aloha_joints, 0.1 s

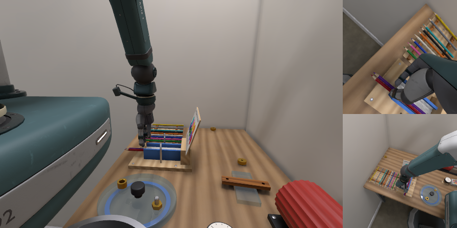R joints -79 42 109 23 -7, 131 441 940, -2 -53 -85, 6 85 -53, 3, tips 15 34 124, 16 60 125, 6 44 72. Torso joints 761. Base. Camera 256 -100 1184, -4 97 -25, 100 5 0
[-1.387, 0.739, 1.901, 0.409, -0.122, 0.03, 0.015, 0.034, 0.124, 0.016, 0.060, 0.125, 0.006, 0.044, 0.072, 0.761, 0.000, 0.000, 0.000]

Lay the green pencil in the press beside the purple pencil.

[-1.388, 0.671, 1.954, 0.340, -0.134, 0.03, 0.015, 0.033, 0.124, 0.016, 0.061, 0.125, 0.006, 0.044, 0.074, 0.761, 0.000, 0.000, 0.000]
